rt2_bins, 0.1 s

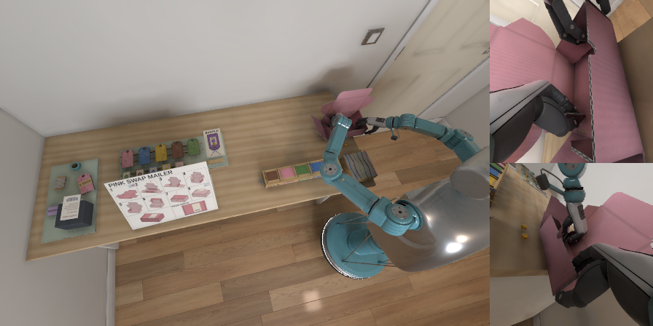R 594 -52 38, 16 17 -97, 75 62 23, 49, tips 15 15 124, 21 78 125, 4 79 125. L 698 105 25, 33 19 -92, -54 84 -2, 0, tips 10 -37 123, 21 -48 124, 4 -50 124. Base. Camera 136 857 1151, 38 -15 -91, -32 -95 2

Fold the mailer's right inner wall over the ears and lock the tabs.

0 128 128 128 129 128 128 131 128 128 128 128 128 128 128 128 128 128 128 128 128 128 128 255 128 128 128 128 128 128 128 128 128 128 128 128
